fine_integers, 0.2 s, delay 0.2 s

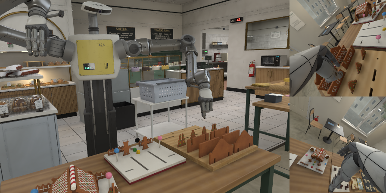R 602 -199 1323, 0 0 -100, 100 0 0, 104, tips 9 -10 133, 25 112 135, 7 113 135, -11 113 131. L 472 551 967, 5 -2 -100, -96 29 -5, 8, tips 16 -33 134, 17 -68 136, 7 -47 80, -11 -43 71. Base. Camera 1492 -14 1298, -96 22 -19, 23 97 -4
60237,-19885,132314,-22204,-22210,39,10370,876,-996,13307,2489,11224,13492,652,11268,13535,-1138,11307,13135,47177,55073,96704,-18549,24968,-704,765,1576,-3349,13397,1676,-6813,13589,678,-4655,7969,-1097,-4333,7114,0,0,0

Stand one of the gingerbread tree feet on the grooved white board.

60277,-19891,132300,-22211,-22211,31,10370,877,-993,13308,2491,11221,13493,655,11266,13535,-1140,11305,13136,43929,61846,95393,-23868,19708,-560,736,1601,-3391,13483,1667,-6795,13587,669,-4653,7977,-1097,-4332,7190,2,-11,0
